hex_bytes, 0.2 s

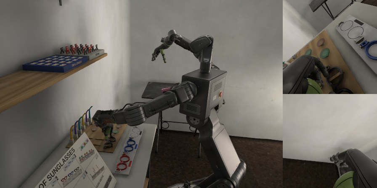R 142 330 1678, 0 100 0, -77 0 64, 96, tips 15 -12 123, 21 106 124, 4 106 125, -13 107 122, -28 104 102. L -193 731 1186, -1 100 1, -18 0 -98, 19, tips 17 -23 107, 17 -71 108, 6 -44 74, -10 -40 66, -22 -39 59. Base. Camera 782, 0 34 94, 100 -1 0

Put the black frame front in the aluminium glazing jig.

8008008008008008000008008008008008008008008008008008008008008008008007F48C48018027F2CC2800800800800800800800800800800800800800800800800800800
